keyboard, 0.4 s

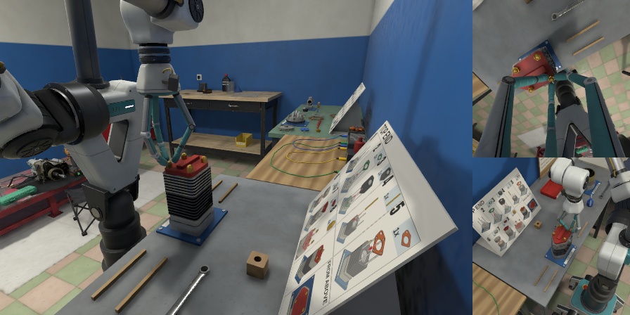R -159 197 509, 0 100 0, -99 0 -10, 14, tips 0 -13 199, 12 7 200, -12 7 199. Camera 392, -1 36 93, 100 2 0

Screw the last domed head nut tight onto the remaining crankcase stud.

> f8 s1 q40 z3 index 1 1 0 middle -1 0 0
